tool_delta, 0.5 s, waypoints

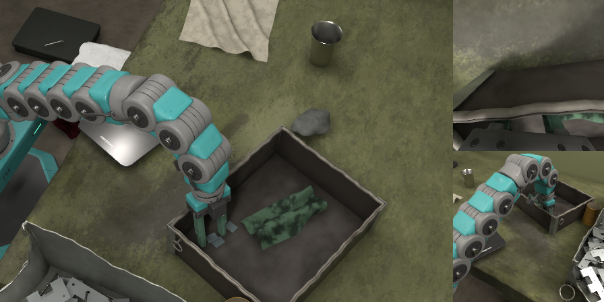R 69 1324 726, 11 98 -16, 82 0 57, 38. Camera 1341, 6 81 58, 100 -8 0

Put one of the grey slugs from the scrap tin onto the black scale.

R501500501500501500462
